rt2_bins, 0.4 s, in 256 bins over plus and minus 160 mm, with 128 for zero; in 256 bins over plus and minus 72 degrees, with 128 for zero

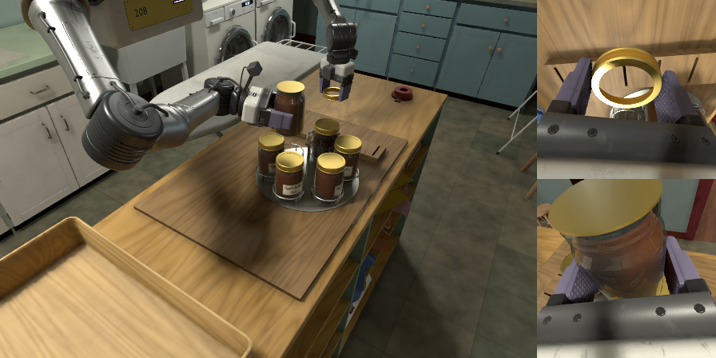R 438 29 232, 89 42 -16, 42 -91 -1, 72. L 404 371 142, 0 1 -100, 96 -26 0, 69. Base. Camera 837 -653 658, -43 65 -62, 83 56 0

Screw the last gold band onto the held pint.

0 128 128 128 128 128 128 93 135 69 180 128 128 128 102 128 128 128
